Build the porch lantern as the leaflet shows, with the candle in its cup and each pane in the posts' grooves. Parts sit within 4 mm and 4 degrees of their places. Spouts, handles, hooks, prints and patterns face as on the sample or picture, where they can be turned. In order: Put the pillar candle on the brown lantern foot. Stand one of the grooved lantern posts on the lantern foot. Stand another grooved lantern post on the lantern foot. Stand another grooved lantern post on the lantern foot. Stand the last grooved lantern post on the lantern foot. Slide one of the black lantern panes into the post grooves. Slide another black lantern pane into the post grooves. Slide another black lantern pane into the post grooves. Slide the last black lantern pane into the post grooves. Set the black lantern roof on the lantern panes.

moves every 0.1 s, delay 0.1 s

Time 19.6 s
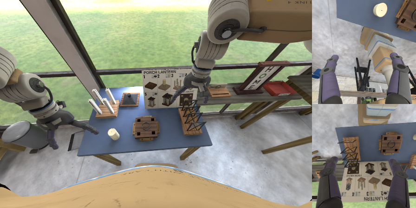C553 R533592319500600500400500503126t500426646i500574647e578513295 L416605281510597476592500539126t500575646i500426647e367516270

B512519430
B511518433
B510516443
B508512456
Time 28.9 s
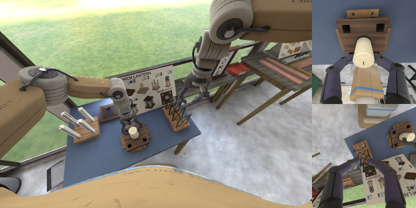C553 R533591318500600500400500503019t500482646i500518646e579512294 L461651307508597478592501539044t500530646i500469646e416553301

Lt500503500i500497500
L500499499t500505500i500495500
Lt500511500i500489500
Li500492500
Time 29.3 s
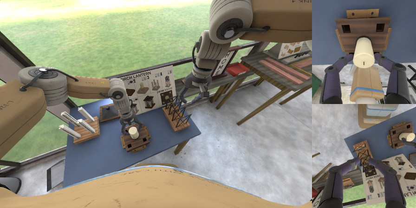C553 R533591318500600500400500503019t500482646i500518646e579512294 L461651307508597478592501539052t500534646i500466647e415553301

Lt500506500
Lt500501500
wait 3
L500490499
L500481499t500494500i500506500
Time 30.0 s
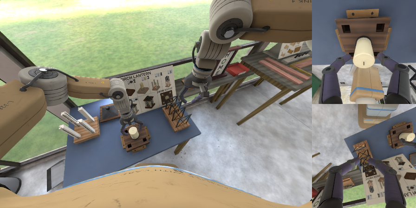C553 R533591318500600500400500503019t500482646i500518646e579512294 L461652307508597478592501539066t500542646i500459647e416553301

L498475499t500488500i500512500
L494472500t500488500i500512500
L482472504501500501500t500489500i500511500
L468473509t500496499i500507499e477477498
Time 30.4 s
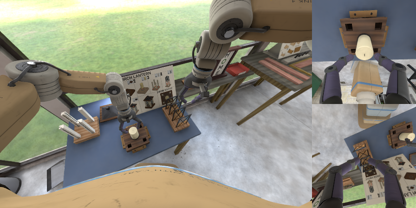C553 R533591318500600500400500503019t500482646i500518646e579512294 L460643308508597479592501539047t500532646i500468647e412548302

L456476513503500501500t500496500i500504500
L451479515504500501500t500495499i500508498
L448481516504500502500t500501500i500500501
L448483515504500503500t500495499i500509498
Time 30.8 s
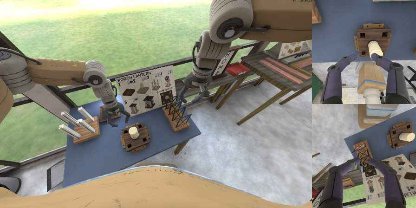C553 R533591318500600500400500503019t500482646i500518646e579512294 L444633313507598483592500539034t500525646i500475646e399538299

L448484516504500503500t500501501i500498501
L449485516505500502500
L448485516505500502500
L449487515505500502500
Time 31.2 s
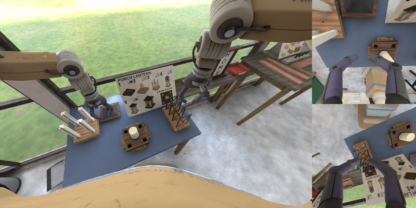C553 R533591318500600500400500503019t500482646i500518646e579512294 L422626321505599489592500539030t500524646i500478646e386533292

L447488516504500503500
L448489516504500503500i500499500
L448491517505500503500
L452495515505500502500e495496495
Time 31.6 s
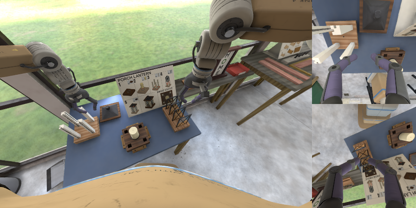C553 R533591318500600500400500503019t500482646i500518646e579512294 L400622328502600495592500539033t500525646i500476647e379530286

L461499512
L473503508
L485506504501500501500
L495505501
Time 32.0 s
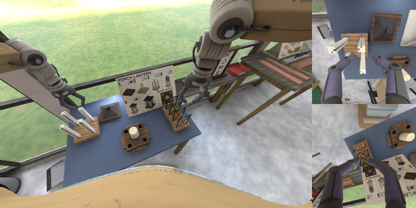C553 R533591318500600500400500503019t500482646i500518646e579512294 L382622334501600499592499539034t500525646i500475647e377530285

L500502499
hold
hold
hold
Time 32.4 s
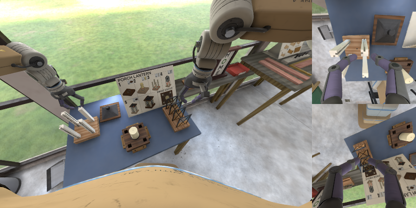C553 R533591318500600500400500503019t500482646i500518646e579512294 L381624335500600500592500539034t500525646i500475647e377530285

hold
hold
L502498499
hold
L502498498
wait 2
L501506499
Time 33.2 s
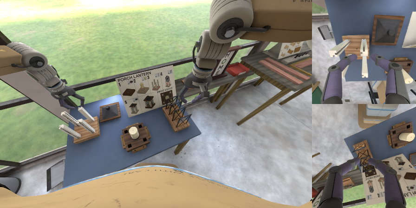C553 R533591318500600500400500503019t500482646i500518646e579512294 L381624335500600500592500539034t500525646i500475647e377530285

L501513499
L501519498
L502522498
L501529498
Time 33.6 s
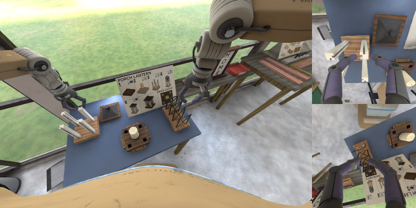C553 R533591318500600500400500503019t500482646i500518646e579512294 L381629335500600500592500539034t500525646i500475647e378534286

L501535499
L501538499
L502534499t500494500i500505500
L501524498
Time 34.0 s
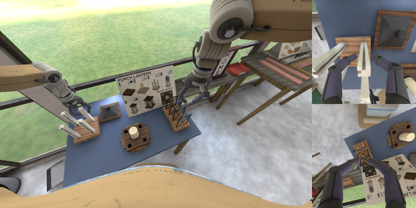C553 R533591318500600500400500503019t500482646i500518646e579512294 L381644335500600499592500539034t500525646i500475647e382543289

L500515497t500494500i500505500
L501506498t500494500i500505500
Lt500494500i500505500
Lt500494500i500505500
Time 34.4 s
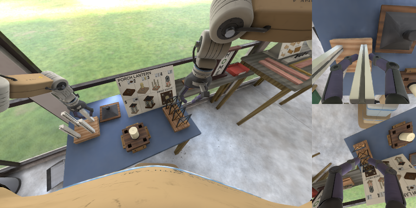C553 R533591318500600500400500503019t500482646i500518646e579512294 L381652335500600499592500539021t500518646i500480647e384548290

Lt500494497i500510496
Lt500483491i500527487
Lt500472484i500541475
L501496498t500470482i500542472
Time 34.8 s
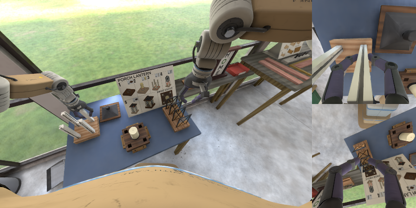C553 R533591318500600500400500503019t500482646i500518646e579512294 L381652335500600500592500539016t500515646i500483646e384548290

L501489498t500475487i500536480
L501482498t500481491i500528486
L503477498t500487494i500521491
L508476497t500485493i500523490
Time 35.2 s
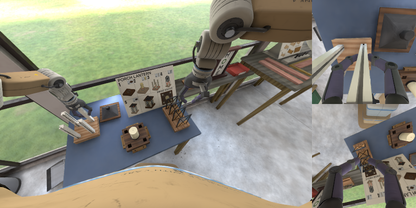C553 R533591318500600500400500503019t500482646i500518646e579512294 L381648335500600500592500539015t500515645i500483646e383546289

L520476494t500481492i500528487
L533477492t500478490i500531484
L543477489t500475487i500535480
L548477488t500473485i500539477
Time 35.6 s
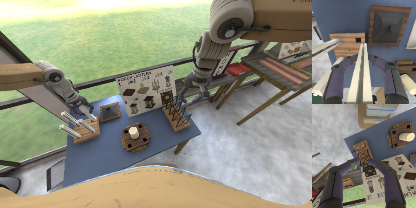C553 R533591318500600500400500503019t500482646i500518646e579512294 L393637332500600500592500539015t500515646i500483646e380538288

L552477487t500470483i500542473
L552478488
L552478488t500471483
L553478487
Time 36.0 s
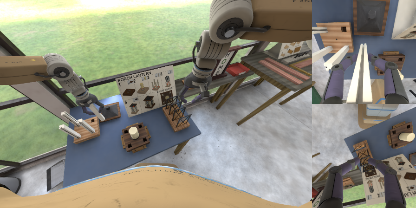C553 R533591318500600500400500503019t500482646i500518646e579512294 L414628328500600500592500539015t500514645i500483646e384534291

L552479487
L553478487e530483516
L551479486e534479515
L551479485e537482514
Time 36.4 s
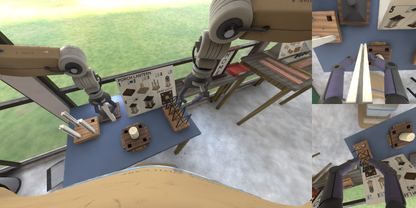C553 R533591318500600500400500503019t500482646i500518646e579512294 L433621323500600500592500539015t500514645i500483646e391530295

L550479483e538480511
L550478481500500500500e539481509
L548479477e538485507
L546481475e538482503
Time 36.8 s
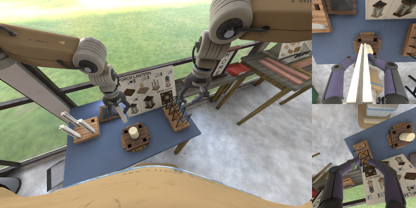C553 R533591318500600500400500503019t500482646i500518646e578512294 L456612315499600500592500539015t500514645i500483646e410520300

L542488473e537487502
L538500473e535499503
L532517477499500500500e533512505
L525533481
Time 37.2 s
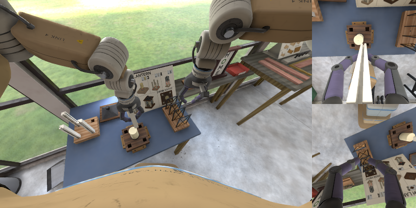C553 R533591318500600500400500503019t500482646i500518646e578512294 L471611306499600500592501539015t500514645i500483646e421516301

L517544487
L511550491
L505546495e509540504
L502540496
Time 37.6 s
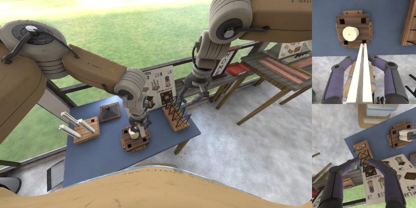C553 R533591318500600500400500503019t500482646i500518646e578512294 L477630301499600499592502539015t500514645i500483646e433529303

L500529497
L499518499
L499511500
L500507499
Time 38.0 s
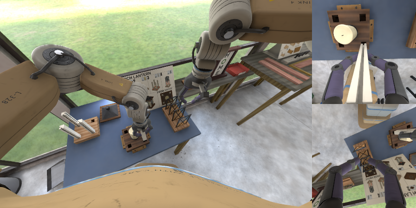C553 R533592318500600500400500503019t500482646i500518646e578513294 L478642300499600499592501539015t500514645i500483646e435541303

hold
hold
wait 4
L499499499
L497499499
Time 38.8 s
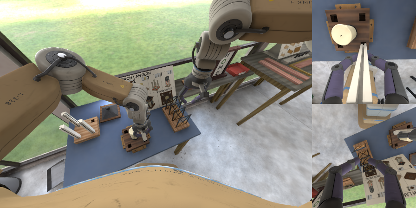C553 R533592318500600500400500503019t500482646i500518646e578513294 L478644301499600500592501539015t500514645i500483646e435542303

hold
hold
hold
L500500499500502500500
L500501499500503500500
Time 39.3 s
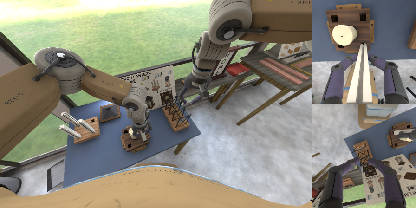C553 R533592318500600500400500503019t500482646i500518646e578513294 L477644301499600500592501539015t500514645i500483646e435542303

L500502499499503500500
L500502499499502500500
L500502499500502500500
L500503499
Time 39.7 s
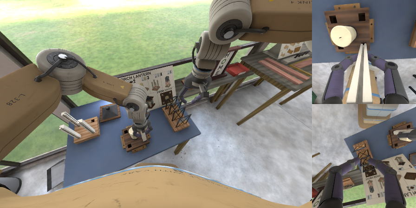C553 R533592318500600500400500503019t500482646i500518646e578513294 L477645301499600499594501535015t500514645i500483646e435543303

L499504499
L499505499
L499506499
L500507499
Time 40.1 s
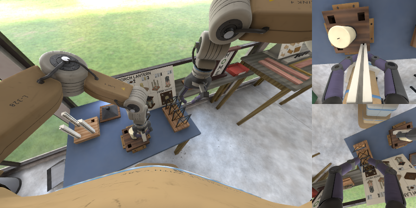C553 R533592318500600500400500503019t500482646i500518646e578513294 L477647301499600499594501534015t500514645i500483646e435544303

L500507499
L499507499
L499505499
hold
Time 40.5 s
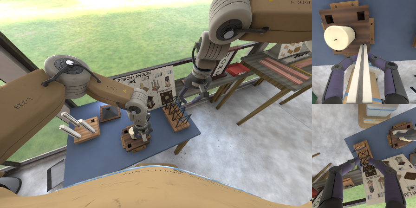C553 R533592319500600500400500503019t500482646i500518646e578513294 L478650301499600499594501534015t500514645i500483646e436547303

hold
hold
L499504499
L499508499
L499510499
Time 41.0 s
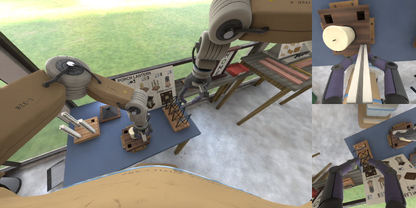C553 R533592319500600500400500503019t500482646i500518646e578513294 L478651301499600499594501534015t500514645i500483646e436547302

L499510499t500478489i500534482
L499510499t500492497i500513496
L499512499t500501500i500499500
L499513499t500504500i500498500
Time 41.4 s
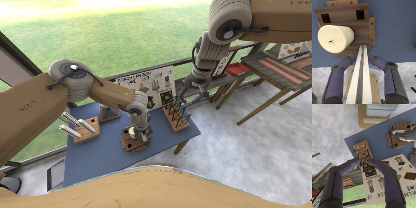C553 R533592319500600500400500503019t500482646i500518646e578513295 L478654301499600499594501534015t500514645i500482646e437549303

Lt500506501i500496501
Lt500511501i500494501
L497511498t500508501i500493501
L497508498i500495500
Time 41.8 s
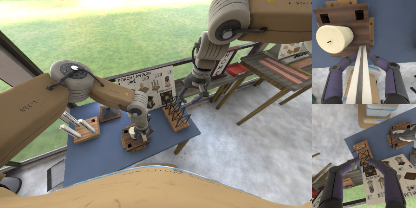C553 R533592319500600500400500503019t500482646i500518646e578513295 L478654302499600500594501534030t500523646i500477646e437550303

L497505498i500499500
L498502498i500501500
L498500498
hold
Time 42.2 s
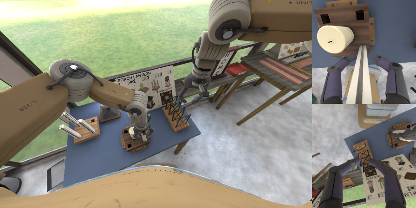C553 R533592319500600500400500503019t500482646i500518646e578513295 L478653301499600499594501534035t500525646i500474646e436549302

L499500498
hold
hold
hold
L499492499
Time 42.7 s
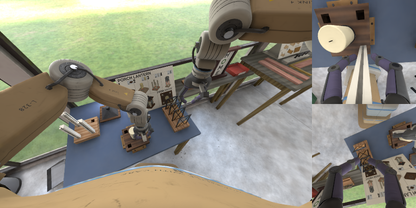C553 R533592319500600500400500503019t500482646i500518646e578513294 L478653301499600499594501534034t500525646i500475646e436549302

L499483499
L499475499
L499471498
L499462498
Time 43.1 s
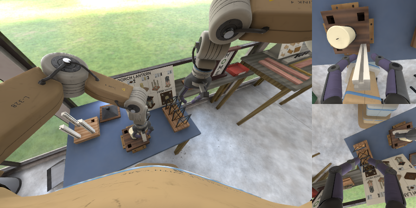C553 R533592318500600500400500503019t500482646i500518646e578513294 L478646301499600499594501534034t500525646i500475646e435545303

L500456499
L500456499
L497461499
L487469501
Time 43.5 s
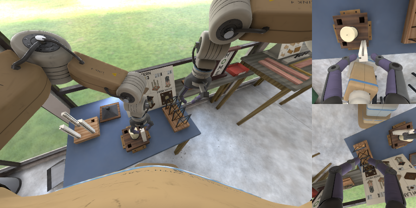C553 R533592318500600500400500503019t500482646i500518646e578513294 L477629301499600499594501534034t500525646i500475646e432534303

L475477503
L461484504e463484497
L450489506
L445493506500499500500
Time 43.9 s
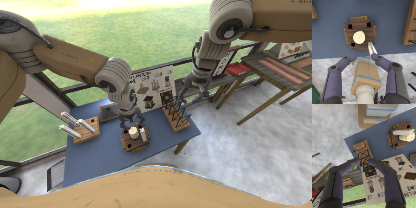C553 R533591318500600500400500503019t500482646i500518646e578512294 L466620303499600499594501534034t500525646i500475646e422525303

L443494507
L445496507500499500500
L444498507
L445499506500499501500
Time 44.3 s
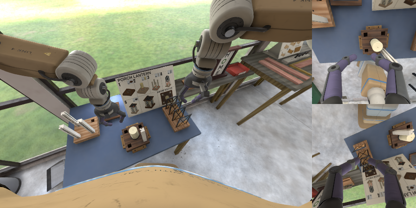C553 R533591318500600500400500503019t500482646i500518646e579512294 L442618306500600499593500536034t500525646i500475646e399522297

L445499507500499501500e459500476
L446500507e464500475
L447501507501499500500e468501474
L446502507e471504474
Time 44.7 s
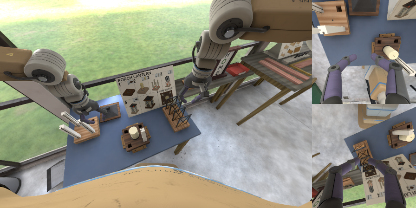C553 R533591318500600500400500503019t500482646i500518646e579512294 L419619310500600499593500537034t500525646i500475646e381523287

L447503507500499501500
L450507506500499501500
L454510506e484515484
L467515504e490516491
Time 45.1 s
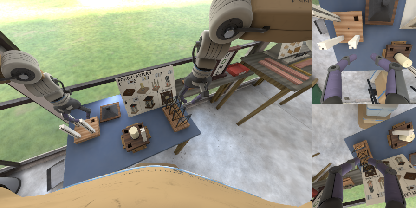C553 R533591319500600500400500503019t500482646i500518646e579512294 L397622313501600499592500538034t500525646i500475646e369525276

L481518501
L493520500
L499522499e502516505
L501528499e504520507
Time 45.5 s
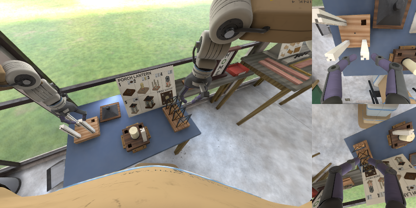C553 R533591319500600500400500503019t500482646i500518646e579513294 L389630314500600499593500538034t500525646i500475646e367531274

L502535499
L501539499
L501537499t500495500i500505500
L501528498
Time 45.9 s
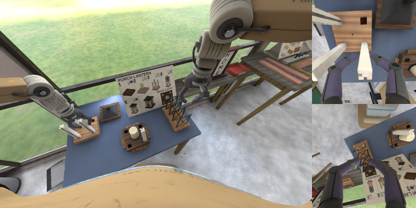C553 R533591319500600500400500503019t500482646i500518646e579512294 L389645314500600499592500538034t500525646i500475646e369539277

L501516498t500495500i500505500
L501506499t500495500i500505500
Lt500495500i500505500
Lt500495500i500505500
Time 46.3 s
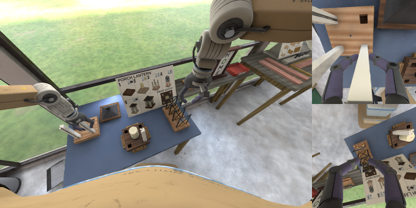C553 R533591318500600500400500503019t500482646i500518646e579512294 L389652314500600499592500538021t500518646i500481647e371544279

Lt500501500i500502500
Lt500489495i500517493
Lt500477489i500533483
Lt500469482i500542472
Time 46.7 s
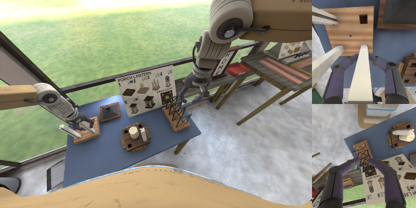C553 R533591319500600500400500503019t500482646i500518646e579512294 L389652314500600500592500538017t500517646i500484646e371544279

Lt500470483i500541474
L502497499t500470483i500541473
L503497499
hold
hold
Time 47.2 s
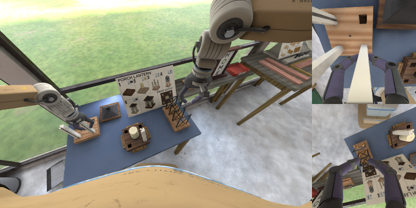C553 R533591318500600500400500503019t500482646i500518646e579512294 L390652314500600500592500538015t500515645i500484646e371544279

hold
L501489499
L501481499
L503477499
L507479500
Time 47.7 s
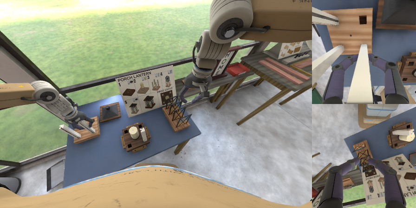C553 R533591318500600500400500503019t500482646i500518646e579512294 L390648314500600500592500538015t500515645i500484646e370542278

L519482505
L532488510
L545492515
L552494517
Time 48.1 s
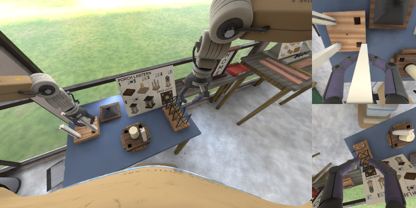C553 R533591319500600500400500503019t500482646i500518646e579512294 L397642317500600500592500538015t500515645i500484646e372539281

L553496516
L554497515
L557497512
L557497508
